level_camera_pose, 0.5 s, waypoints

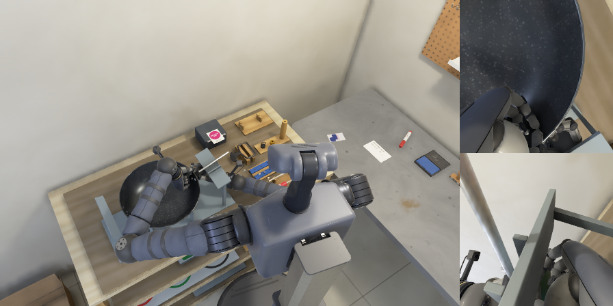R -136 1301 919, -73 -42 -54, -61 4 79, 0, tips 18 36 106, 20 53 107, 7 45 63, -10 43 56, -22 42 51. L -136 1299 913, 66 51 56, 47 -85 22, 0, tips 18 -35 106, 19 -54 108, 6 -44 68, -10 -41 60, -22 -41 55. Base. Camera 1478, 1 78 62, 100 -2 0
R466825480427458446439504579000t500500500i500500500m500500500r500500500l500500500 L466825478566551556547415522000t500500500i500500500m500500500r500500500l500500500 B500500500

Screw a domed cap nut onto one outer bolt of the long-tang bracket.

Rt501504497i501496498l500500501 L466825479564549559577459451000t500496498i501504498m500500499
